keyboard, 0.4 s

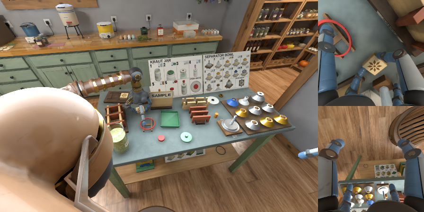R 607 453 145, 0 100 0, -79 0 61, 195, tips 0 -110 179, 109 0 179, 0 109 179, -109 0 179. L -130 658 635, 1 100 -2, -96 1 -28, 52, tips 0 36 178, 134 0 168, 0 -36 178, -132 0 169. Base. Head 37 44. Camera 683, 0 70 72, 100 0 0

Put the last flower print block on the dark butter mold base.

L> a25 r44 w2 q1 x15 index -5 0 3 ring 8 0 5
